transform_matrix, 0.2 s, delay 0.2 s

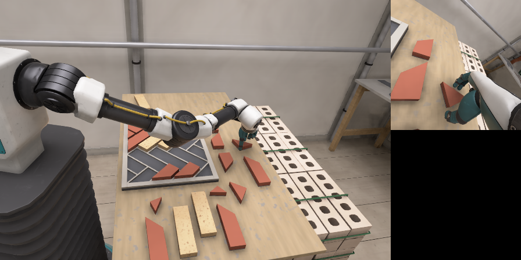R 421 -712 929, 0 0 -100, 98 -19 0, 60, tips 15 8 125, 24 83 125, 6 84 125, -10 41 66, -21 39 60. Base. Camera -526 -557 1616, 82 5 -57, 12 -99 8
matrix: 0.189 0.982 -0.001 0.421 0.982 -0.189 0.004 -0.712 0.003 -0.002 -1.000 0.929; gripper: 0.060; thumb: 0.015 0.008 0.125; index: 0.024 0.083 0.125; middle: 0.006 0.084 0.125; ring: -0.010 0.041 0.066; little: -0.021 0.039 0.060
base: 0.000 0.000 0.000

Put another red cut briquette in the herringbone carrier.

matrix: 0.189 0.982 -0.001 0.422 0.982 -0.189 0.001 -0.712 0.001 -0.001 -1.000 0.922; gripper: 0.047; thumb: 0.015 0.014 0.124; index: 0.024 0.075 0.125; middle: 0.006 0.075 0.126
